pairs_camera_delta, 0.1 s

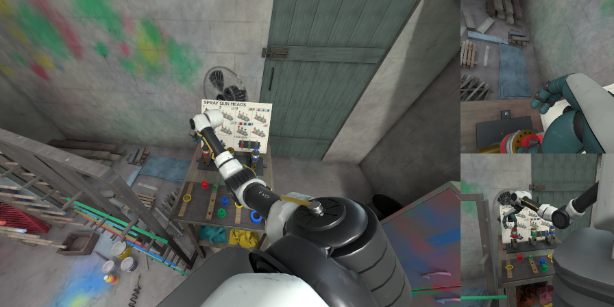R -155 -51 840, 0 70 71, -72 -49 49, 53, tips 15 9 125, 23 77 126, 6 77 126, -10 40 66, -21 39 60. Base. Head -40 45. Camera 1538, 0 -70 -71

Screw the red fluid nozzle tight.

position x=-8 y=-5 z=+2 rotation rx=+0.5 ry=-2.1 rz=-1.4 grip=-14 thumb thumb_x=+0 thumb_y=+12 thumb_z=-1 middle middle_x=+0 middle_y=+1 middle_z=+0 ring ring_x=+0 ring_y=+0 ring_z=+0 little little_x=+0 little_y=+0 little_z=+0 | base forward=+0 left=+0 turn_left=+0.0
